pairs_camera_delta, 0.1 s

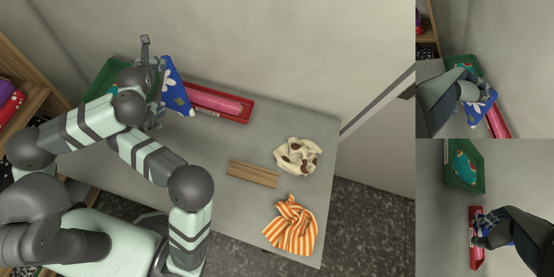R -165 -63 848, 38 30 88, -26 -87 41, 31, tips 13 18 105, 18 61 105, 3 61 105, -10 62 102. L -131 -227 708, 62 -40 68, 78 24 -57, 0, tips 10 -36 105, 17 -42 105, 3 -42 106, -11 -39 102. Base. Camera 957, -1 -41 -91

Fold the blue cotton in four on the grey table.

R: position x=-13 y=-7 z=+3 rotation rx=+0.9 ry=+1.7 rz=-0.7 grip=-1 thumb thumb_x=+0 thumb_y=+0 thumb_z=+0 index index_x=+0 index_y=+0 index_z=+0 middle middle_x=+0 middle_y=+0 middle_z=+0 ring ring_x=+0 ring_y=+0 ring_z=+0 | L: position x=-1 y=+0 z=-1 thumb thumb_x=+5 thumb_y=-19 thumb_z=-8 index index_x=-1 index_y=+13 index_z=-6 middle middle_x=+1 middle_y=+5 middle_z=-3 ring ring_x=+0 ring_y=+0 ring_z=+0 | base forward=+0 left=+0 turn_left=+0.0
